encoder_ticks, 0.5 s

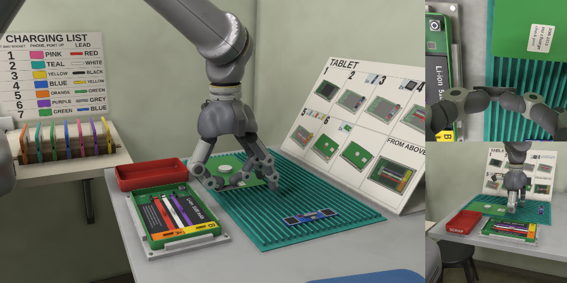R joints 7 31 -32 103 6 59 -55, 524 -285 846, 3 0 -100, 98 -17 3, 10, tips 0 -19 159, 30 94 177, 0 14 161, -30 90 178. Torso joints 638. Camera 146 -830 1152, 51 81 -31, 85 -53 0
2123,2402,1679,3222,2122,2719,1420,10,0,-19,159,30,94,177,0,14,161,-30,90,178,638

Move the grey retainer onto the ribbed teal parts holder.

2150,2452,1703,3193,2163,2682,1411,0,0,-16,157,30,109,169,0,10,159,-30,109,169,638
